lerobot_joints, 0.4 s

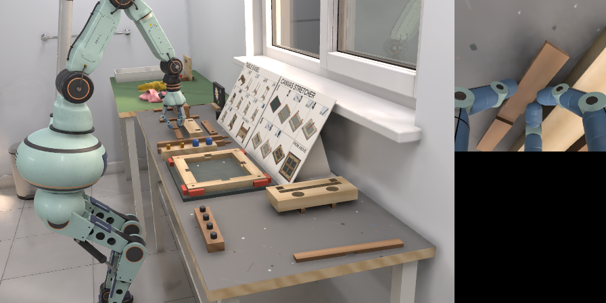R joints -15 17 125 -6 27 20, 348 101 30, 0 0 -100, 100 0 0, 19, tips 0 -24 146, 10 11 142, -9 10 143. Torso joints 190. Base. Camera 46 -1919 585, 24 92 -32, 96 -26 -5
{"j1.pos": -15.1, "j2.pos": 16.8, "j3.pos": 125.3, "j4.pos": -5.7, "j5.pos": 27.4, "j6.pos": 19.9, "grip.pos": 13, "thumb_x.pos": 0.0, "thumb_y.pos": -24.0, "thumb_z.pos": 146.3, "index_x.pos": 9.8, "index_y.pos": 10.9, "index_z.pos": 142.3, "middle_x.pos": -9.5, "middle_y.pos": 10.3, "middle_z.pos": 142.6, "t1.pos": 189.6, "forward.pos": 0.0, "left.pos": 0.0, "turn_left.pos": 0.0}

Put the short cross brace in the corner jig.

{"j1.pos": -15.3, "j2.pos": 12.0, "j3.pos": 124.5, "j4.pos": -4.8, "j5.pos": 33.1, "j6.pos": 19.2, "grip.pos": 3, "thumb_x.pos": 0.0, "thumb_y.pos": -10.3, "thumb_z.pos": 140.5, "index_x.pos": 5.5, "index_y.pos": 3.5, "index_z.pos": 138.9, "middle_x.pos": -5.2, "middle_y.pos": 2.5, "middle_z.pos": 139.0, "t1.pos": 189.7, "forward.pos": 0.0, "left.pos": -0.1, "turn_left.pos": 0.0}
